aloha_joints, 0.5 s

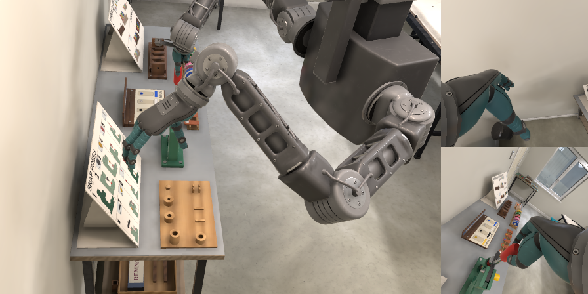R joints -5 108 -17 130 74 -96 156, 311 -492 370, 0 0 -100, -42 -91 0, 12, tips 14 28 124, 16 66 125, 6 44 70, -10 41 61. L joints 83 28 -48 87 51 -102 40, 633 159 643, 0 0 -100, -100 0 0, 96, tips 15 12 123, 21 -106 124, 4 -106 125, -13 -107 122. Torso joints 547. Base. Camera 911 862 1319, -39 -65 -65, -90 42 12
[1.455, 0.493, -0.845, 1.521, 0.886, -1.779, 0.705, 1.00, 0.015, 0.012, 0.123, 0.021, -0.106, 0.124, 0.004, -0.106, 0.125, -0.013, -0.107, 0.122, -0.084, 1.876, -0.288, 2.274, 1.292, -1.680, 2.727, 0.12, 0.014, 0.028, 0.124, 0.016, 0.066, 0.125, 0.006, 0.044, 0.070, -0.010, 0.041, 0.061, 0.547, 0.000, 0.000, 0.000]

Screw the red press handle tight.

[1.455, 0.494, -0.844, 1.521, 0.886, -1.778, 0.705, 1.00, 0.015, 0.012, 0.123, 0.021, -0.106, 0.124, 0.004, -0.106, 0.125, -0.013, -0.107, 0.122, -0.007, 1.974, -0.416, 2.353, 1.188, -1.526, 2.582, 0.27, 0.015, 0.019, 0.124, 0.015, 0.075, 0.126, 0.006, 0.044, 0.073, -0.010, 0.041, 0.065, 0.547, 0.000, 0.000, 0.000]
